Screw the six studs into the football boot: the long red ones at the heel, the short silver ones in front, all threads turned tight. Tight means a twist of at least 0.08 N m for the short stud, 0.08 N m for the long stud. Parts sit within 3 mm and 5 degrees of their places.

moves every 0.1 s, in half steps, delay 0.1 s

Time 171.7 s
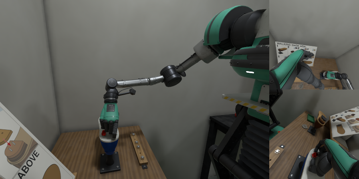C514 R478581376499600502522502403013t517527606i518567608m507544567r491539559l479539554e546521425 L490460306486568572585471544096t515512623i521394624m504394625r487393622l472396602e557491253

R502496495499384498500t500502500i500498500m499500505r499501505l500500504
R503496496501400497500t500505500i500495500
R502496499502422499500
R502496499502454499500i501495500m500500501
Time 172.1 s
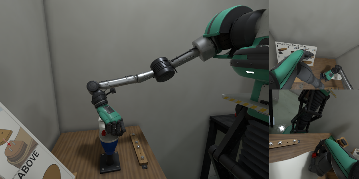C514 R478581375499600501587501450010t517529606i517566608m506544574r490540565l478539558e531511404 L490460306486568572585471543096t515512623i521394624m504394625r487393622l472396602e557491253

R503498501502482499500i501494500
Rt500501500i500499499
Rt500499499i500497498
R498500501502502499500t501502498i501495496m500500498r500500498l501500499
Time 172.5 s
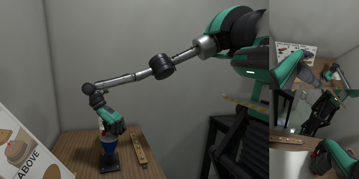C514 R478581375499600501595501469006t517532607i518562609m506543574r490540566l478539559e529508399 L490460306486568572585471543096t515512623i521394624m504394625r487393622l472396602e557491253

R497500499502522499500t501507496i502490495m500500497r500500497l501500497
R497500499501548502500t502513494i503485492m500500497
R499500503501576502500m500500497r500500497
R497500504499600503500t501514494i503485492m500500497r500500497l501501498
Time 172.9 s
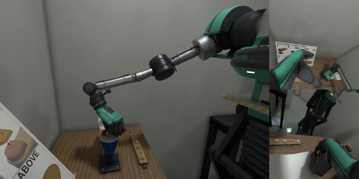C514 R478581375499600502588502453004t518533605i518561607m506543572r490540563l479539557e531510402 L490460305486568572585471543096t515512623i521394624m504394625r487393622l472396602e557491253

R498500505498614501500m500500497l501501498
R498500505498618501500t501514493m500500497r500500497l500501498
R500500504501618502500m500500497l500500498
R500500504501616502500m500500497r500501497l500500498
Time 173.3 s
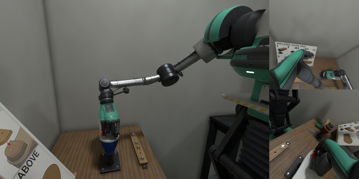C514 R478581375500600502529502404004t517533606i518561608m506544568r490540560l479540555e545521422 L490460306486568572585471543096t515512623i521394624m504394625r487393622l472396602e557491253

R500500504498600501500e572516559
R500500504498576501500i503484491m500500497r500501498l500501498
R499500503499546503500
Rt506512494i503486492m500501499r500501499
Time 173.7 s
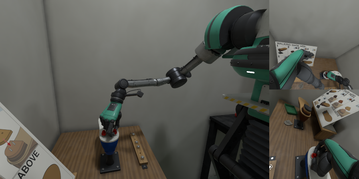C514 R478580375500600502459502409004t513533606i518561608m506544565r490541557l479540552e559526434 L490460306486568572585471543096t515512623i521394624m504394625r487393622l472396602e557491253

R503500501500506500500t502505498i501494498m500500501
R503502501500502500500t499500500i500501500r500500501l500499501
Rt499499500i500502500
Rt500497500i500503500
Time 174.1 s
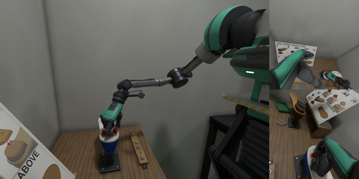C514 R478580376500600502452502413004t514533606i518561608m506544564r490542557l478541552e561526435 L490460306486568572585471543096t515512623i521394624m504394625r487393622l472396602e557491253

R502500499i500503500
Rt500495501i499505500m500500501
Rt502496500m500500505r500500503l501499502
Rt503497500m500500506r500500504l501498503
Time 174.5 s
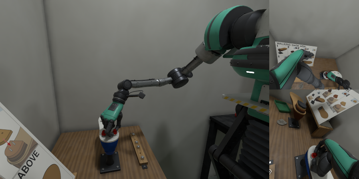C514 R478581376500600502452502413010t513529606i518565608m506544565r490541558l478540552e561526435 L490460306486568572585471543096t515512623i521394624m504394625r487393622l472396602e557491253

Rm500500506r500499503l501499505
Rt502500500m500500505r500500502
Ri500499500r500500502
Rm500500502r500500502l500500502
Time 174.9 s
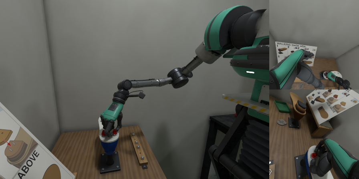C514 R478581376500600502451501413014t516527606i517568608m506543572r490541562l479539557e561526435 L490460306486568572585471543096t515512623i521394624m504394625r487393622l472396602e557491253

Rt501500500r500500502
Rr500500502
Rt500499500i500501500r500500502l500500501
R500490500t500499500
R501480502r500500501
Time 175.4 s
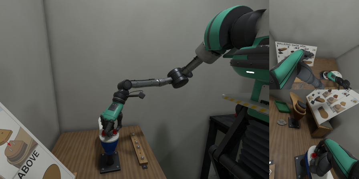C514 R478580375500600502452501413014t517526606i517567608m506543574r490541565l478539559e561526435 L490460306486568572585471543096t515512623i521394624m504394625r487393622l472396602e557491253

R504468509500502500500
R508460523500506500500
R518470549500516500500
R527484576500528500500
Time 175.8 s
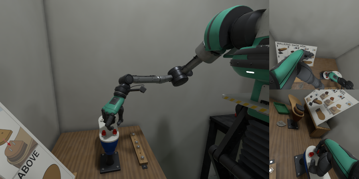C514 R479573379499600502448501414015t517526607i517568608m506543574r490541565l478539559e562524439 L490460306486568572585471543096t515512623i521394624m504394625r487393622l472396602e557491253

R534496592499540498500
R537498598499550498500
R537500598500554500500e579466551
R537502598500558500500e582478534
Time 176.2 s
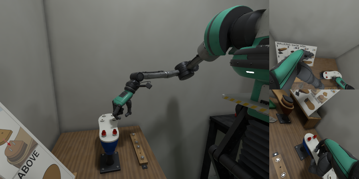C514 R486572399500600501424500435015t517526607i517568608m506543574r490541565l478539559e576517452 L490460306486568572585471543096t515512623i521394624m504394625r487393622l472396602e557491253

R538510595502562499500e584496514
R534522592502562499500e583516494
R532542587502562499500
R530562579502562499500
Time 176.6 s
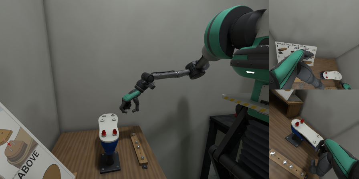C514 R494575419499600500403500474015t517526607i517568608m506543574r490541565l478539559e594516456 L490460306486568572585471543096t515512623i521394624m504394625r487393622l472396602e557491253

R525580563502558499500
R518594547502552499500
R511598528502544499500
R508598512502536499500
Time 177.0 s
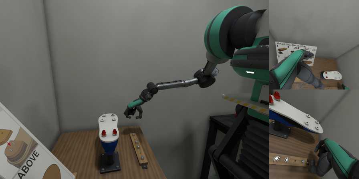C514 R499592431500600500401500515015t517526607i517568608m506543574r490541565l478539559e605527445 L490460306486568572585471543096t515512623i521394624m504394625r487393622l472396602e557491253

R504586503503522501500
R501570497
R501552497
R501534497
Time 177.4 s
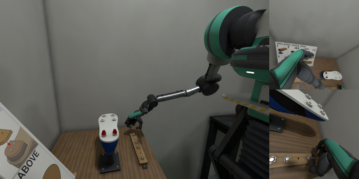C514 R499609432500600501404499528015t517526607i517568608m506543574r490541565l478539559e605535434 L490460306486568572585471543096t515512623i521394624m504394625r487393622l472396602e557491253

R501518497
hold
hold
R499510498
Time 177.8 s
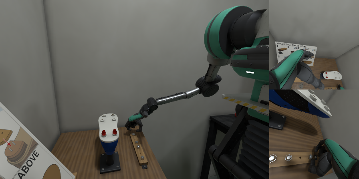C514 R499612432500600501404499528015t517526607i517568608m506543574r490541565l478539559e604537432 L490460306486568572585471543096t515512623i521394624m504394625r487393622l472396602e557491253

R499522498499502498500
R502526499
R502524499500500500500
R500520500
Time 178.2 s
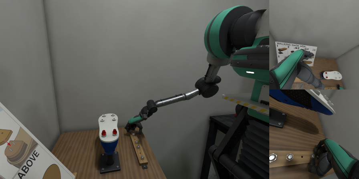C514 R500617432500600501404500528015t517526607i517568608m506543574r490541565l478539559e602538431 L490460306486568572585471543096t515512623i521394624m504394625r487393622l472396602e557491253

R500514500t500503500i500497500
R500508500t501505500i501495500
Ri501495500
Rt500503500i500495500
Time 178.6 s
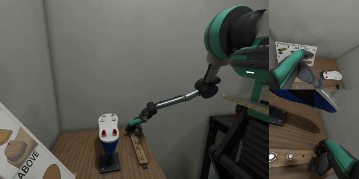C514 R499620432500600501404500528010t518529607i518565608m506543574r490541565l478539559e601538430 L490460306486568572585471543096t515512623i521394624m504394625r487393622l472396602e557491253

Ri500499500
Rt500501500
Rt500502500
Rt500503500
Rt500504500
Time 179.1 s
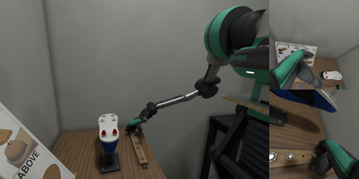C514 R499620432500600501404500528007t518532607i518564608m506543574r490541565l478539559e601538430 L490460306486568572585471543096t515512623i521394624m504394625r487393622l472396602e557491253

hold
Rt500499499i500498499
Rt500501498i500495498m500500498r500500498l501501498
R500500500m500500497r500500497
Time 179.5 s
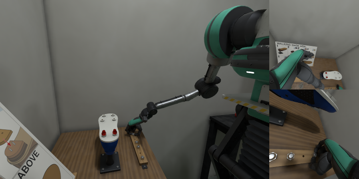C514 R499619432500600501404500528005t517534607i518564608m506543574r490541565l478539559e601538430 L490460306486568572585471543096t515512623i521394624m504394625r487393622l472396602e557491253

R500492500i500498499m500500497l501500497
R500484500i500499500m500500497r500500497l500500498
R500474500m500500497l500500498
R500466500
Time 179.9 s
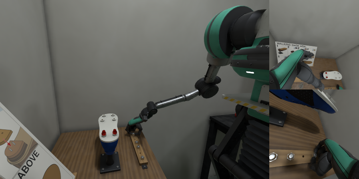C514 R499618432500600501404500528004t517533606i518562607m506543570r490541562l479539557e602538430 L490460306486568572585471543096t515512623i521394624m504394625r487393622l472396602e557491253

R500450500l500501499
R498434501
R496418500
R493406499
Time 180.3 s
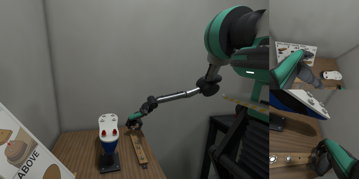C514 R499608432500600501404500528004t517534606i518563608m506543568r491541561l479540555e605536433 L490460306486568572585471543096t515512623i521394624m504394625r487393622l472396602e557491253

R484400494i501497499r499501499e492480530
R472400491m500501499l500500499
R452408487t501502500r500501498
R437420483500496500500t501503499i500497498m500501498l500500498
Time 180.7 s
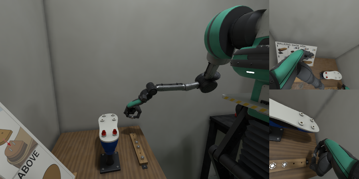C514 R496587431500600501404499528004t517533606i518562608m506544568r490541560l479540555e604532439 L490460306486568572585471543096t515512623i521394624m504394625r487393622l472396602e557491253

R422440479500480500500i500497499m500500498r500501498
R414458476499458498500t500502500i500498500m500500499
R414476476499434498500m500500501r500500501l501500501
R419490478500416500500i500498499
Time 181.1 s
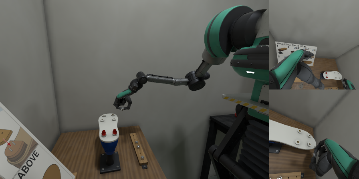C514 R480573426500600501401500513004t518533606i518562608m506544566r490542558l478540553e587530443 L490460306486568572585471543096t515512623i521394624m504394625r487393622l472396602e557491253

R423498481498412501500t500503499i500497498
R426500484496420502500
R436506486497438504500m500500499r500500499l500500499
R451516485497456504500t501504498i501496498
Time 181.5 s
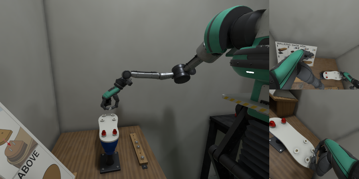C514 R463572423502600502411502454004t518533606i518562608m506544567r490542560l479540554e566521445 L490460306486568572585471544096t515512623i521394624m504394625r487393622l472396602e557491253

R473522490499476503500m500500498r499500498l500501499
R491520495l500501499
R499514498t500504499
Rt500502499i500498499
